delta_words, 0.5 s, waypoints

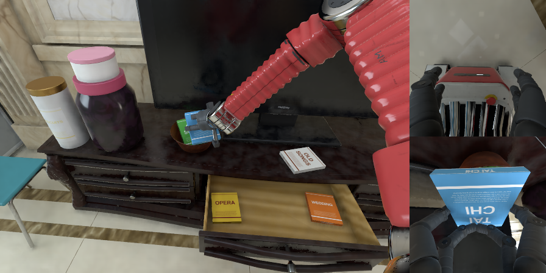R -7 438 632, -26 59 77, -95 -2 -31, 101, tips 18 -54 146, 18 62 146, -18 3 138, -18 -8 140. L -91 707 55, 0 100 0, 76 0 65, 126, tips 18 74 147, 18 -74 147, -18 -74 147, -18 74 147. Head -40 39. Camera 751, 0 63 78, 100 0 0

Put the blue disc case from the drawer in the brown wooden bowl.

R left 29 down 1 away 36 tipaway 4 ccw 4 tipleft 1 close 15t500537495i500443491m500492496r500508496 L left 1 tipaway 0
